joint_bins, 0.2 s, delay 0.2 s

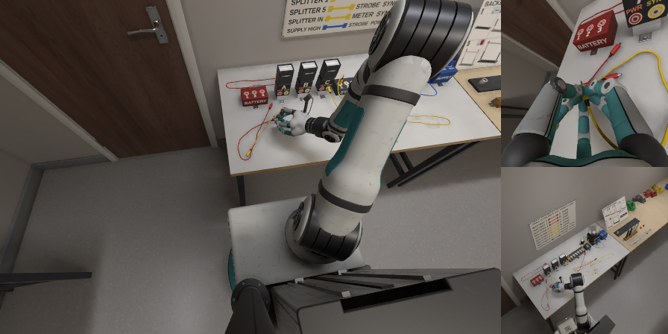R joints 30 35 131 103 58 19, 549 -39 842, 68 57 -47, -40 -25 -88, 7, tips 0 -10 142, 10 -3 141, 9 9 143, -8 9 142, -9 -3 141. Torso joints 614. Base. Camera 3 175 1539, 44 -7 -90, -17 -99 0

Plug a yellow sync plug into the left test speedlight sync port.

117 139 119 185 126 126 28 128 128 128 128 128 128 128 128 128 128 128 128 128 128 128 128 128 128 128
